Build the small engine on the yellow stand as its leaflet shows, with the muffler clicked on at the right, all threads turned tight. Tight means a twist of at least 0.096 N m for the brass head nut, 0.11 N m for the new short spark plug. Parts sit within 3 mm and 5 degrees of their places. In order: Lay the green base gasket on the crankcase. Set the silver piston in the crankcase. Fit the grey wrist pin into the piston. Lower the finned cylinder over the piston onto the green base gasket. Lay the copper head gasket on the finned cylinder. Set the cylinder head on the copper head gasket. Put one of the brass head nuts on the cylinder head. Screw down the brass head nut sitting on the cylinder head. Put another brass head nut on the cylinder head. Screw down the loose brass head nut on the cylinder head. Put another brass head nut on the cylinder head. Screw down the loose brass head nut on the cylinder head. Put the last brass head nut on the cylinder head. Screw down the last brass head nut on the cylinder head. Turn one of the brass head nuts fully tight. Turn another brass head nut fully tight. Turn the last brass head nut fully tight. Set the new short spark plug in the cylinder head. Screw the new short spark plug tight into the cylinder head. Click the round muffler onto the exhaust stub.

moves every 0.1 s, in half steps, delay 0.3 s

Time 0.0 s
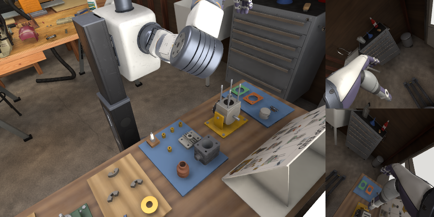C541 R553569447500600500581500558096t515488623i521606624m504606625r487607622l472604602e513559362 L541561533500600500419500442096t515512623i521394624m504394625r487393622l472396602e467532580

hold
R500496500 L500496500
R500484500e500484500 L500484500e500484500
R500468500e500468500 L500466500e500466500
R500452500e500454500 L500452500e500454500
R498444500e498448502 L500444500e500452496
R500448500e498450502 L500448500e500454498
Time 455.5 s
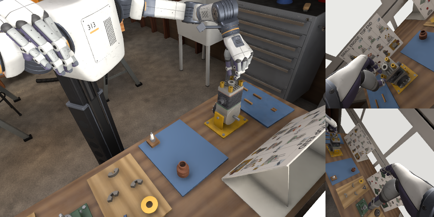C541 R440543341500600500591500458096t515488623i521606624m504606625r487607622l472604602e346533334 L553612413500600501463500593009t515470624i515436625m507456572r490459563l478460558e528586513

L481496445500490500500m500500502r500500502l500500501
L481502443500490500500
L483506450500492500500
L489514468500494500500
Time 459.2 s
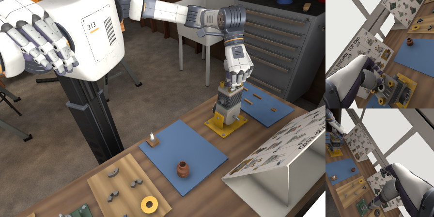C541 R440543341500600500591500458096t515488623i521606624m504606625r487607622l472604602e346533334 L548613398500600500484500599001t514465624i516443625m507455563r490458556l478458551e530587499

hold
L502498500500494500500t508470486i505527486r500499500
L502498500500488500500t502489497i501510497
L502498500500488500500t500501500i500499500r500501500
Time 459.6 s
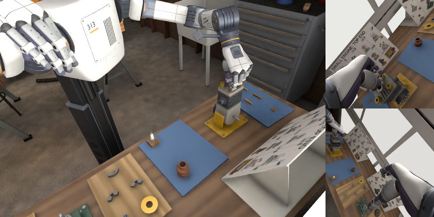C541 R440543341500600500591500458096t515488623i521606624m504606625r487607622l472604602e346533334 L548613398500600500473500596000t512465624i517443625m507455563r490458556l478458551e530587500

L502496500t500503500i500497500r500501500
L502494500t501504500i500496500
L502492500
hold
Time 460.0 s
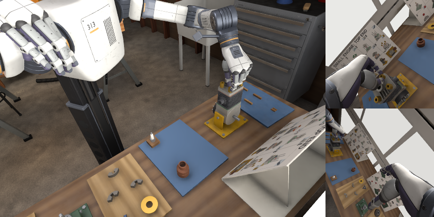C541 R440543341500600500591500458096t515488623i521606624m504606625r487607622l472604602e346533334 L548613398500600500466500594004t512467624i516441625m507455563r490459556l478458551e530587500

Lt499502500
Lt499502499i500501499
hold
L500500500500496500500
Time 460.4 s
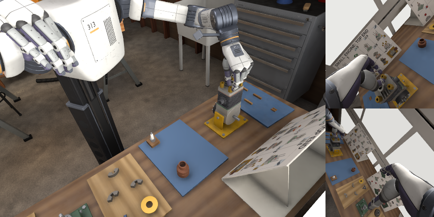C541 R440543341500600500591500458096t515488623i521606624m504606625r487607622l472604602e346533334 L548612398500600500466500594008t513470624i516439625m507455563r490459556l478458551e530587499

L500500500500480500500
L500500500500462500500
L498500500500452500500t500501501i500499501m500500501
L498498500500448500500t501500501i499498501m500499503r500501504l501502502
L498498500500448500500t502499501m500501504l500501503e503494478
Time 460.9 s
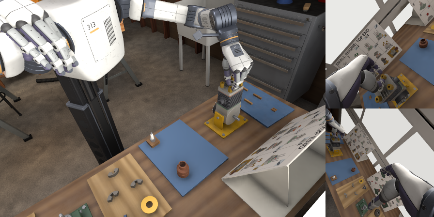C541 R440543342500600500591500458096t515488623i521606624m504606625r487607622l472604602e346533334 L548612398500600500454500589009t512471623i516439624m507455563r490459556l478458551e530587499

L500498500502448500500i499499500m500503505r500501507l500502506
L500498500502448498500t502499500m499501506
L500500500500450500500i500499500m499500505r500500504l500500503
L500506500500464500500t501500500r500500502l501500502
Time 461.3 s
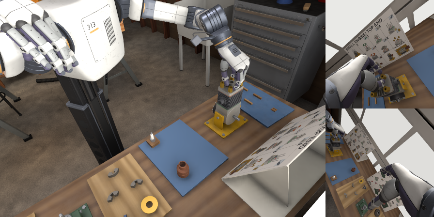C541 R440543341500600500591500458096t515488623i521606624m504606625r487607622l472604602e346533334 L548611398500600500425500566009t514471624i515437625m507457567r490460561l478460555e530586495

L500512500500482500500m500500502r500500502
L500510500m500500502
L500504500500498500500m500499502l500500501
hold
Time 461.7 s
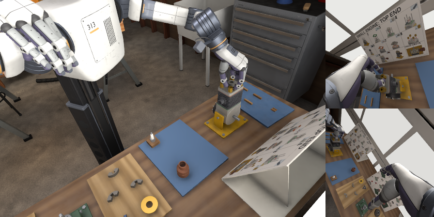C541 R440543341500600500591500458096t515488623i521606624m504606625r487607622l472604602e346533334 L548612398500600500411500545009t515470624i516436625m506457572r490460565l479461559e530587490

hold
Lt500496500i500505500
hold
Li500505500
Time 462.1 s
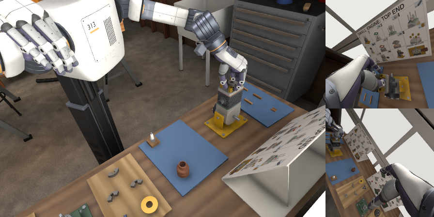C541 R440543341500600500591500458096t515488623i521606624m504606625r487607622l472604602e346533334 L548613398500600500410500544009t515470624i516436625m506456574r490460566l478461560e530588490

Lt500497500i501505500
Lt500494499i501507498
Lt502479492i504522490m500500497r500500498l500500498
Lt504465483i507534481r500500497l501500497
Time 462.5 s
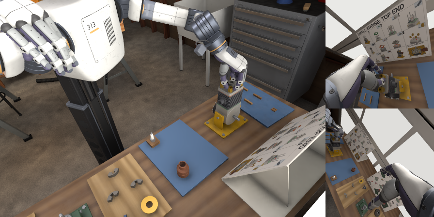C541 R440543341500600500591500458096t515488623i521606624m504606625r487607622l472604602e346533334 L548613398500600500410500544002t515466624i516442625m506456574r490460566l478461559e530588490

Lt505462480i508536478m500500497r500500497
Lt505462479i508537477m500500497r500500497l501499497
Lm500500497r500500497
Lm500500497r500500497l500500498
Lm500500497r500500497l500500498
L500500500500502500500
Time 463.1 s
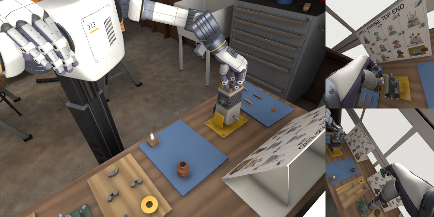C541 R440543342500600500591500458096t515488623i521606624m504606625r487607622l472604602e346533334 L548613398500600500410500544000t515465624i516443625m506456570r490460562l479460556e530588490

L500500500500508500500t505463480m500500497r500499497l500499498
L500500500500514500500
L500500498500518500500m500500497l500499498
L500500498500520500500
